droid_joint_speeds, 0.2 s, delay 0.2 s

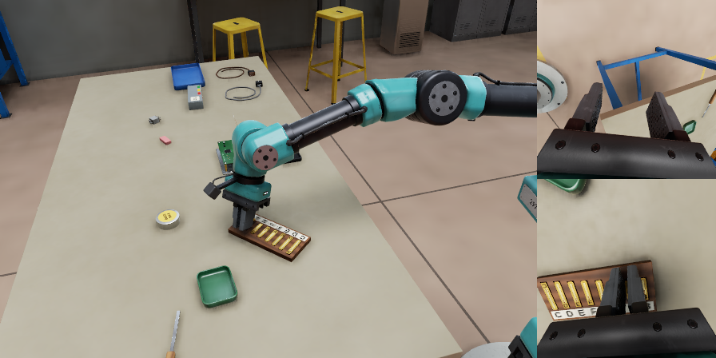R joints -12 77 32 -7 61 -41, 882 -62 37, 18 26 -95, 81 -59 -1, 8. L joints 14 15 130 -69 23 130, 518 428 154, 32 14 -94, 95 -11 30, 59. Camera 806 685 668, 1 -82 -57, -100 2 -5

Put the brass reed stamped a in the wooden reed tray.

[0.00, 0.02, -0.02, 0.00, 0.00, 0.00, 1.00, 0.00, 0.00, 0.00, 0.00, 0.00, 0.00, 0.37]
